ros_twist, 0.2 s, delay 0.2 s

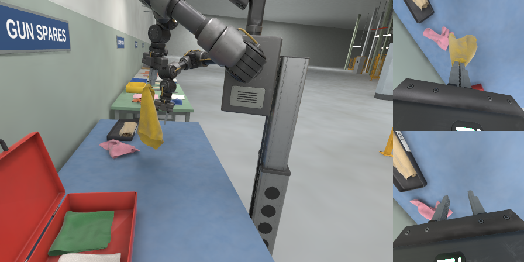R 506 -261 941, 17 4 -98, -96 -23 -18, 44. L 468 -7 1198, 17 -7 -98, -91 37 -18, 2. Base. Camera 79 1049 1351, 15 -94 -32, -98 -18 7

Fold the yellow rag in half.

right_twist: {linear: {x: -0.022, y: -0.046, z: 0.000}, angular: {x: 0.00, y: 0.00, z: 0.00}}
right_gripper: {position: 0.044}
left_twist: {linear: {x: -0.072, y: 0.012, z: -0.168}, angular: {x: 0.02, y: 0.06, z: 0.00}}
left_gripper: {position: 0.000}
cmd_vel: {linear: {x: 0.000, y: 0.000}, angular: {z: 0.00}}
